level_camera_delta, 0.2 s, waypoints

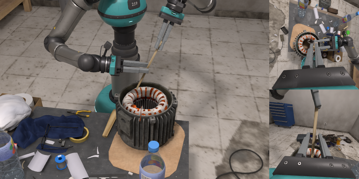R 43 645 988, 99 11 1, 1 1 -100, 30. L 91 547 985, -36 87 -34, -93 -38 1, 5. Camera 1000, 0 61 80, 100 0 0

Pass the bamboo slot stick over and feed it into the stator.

R490498500500500500508 L501497500500502495495
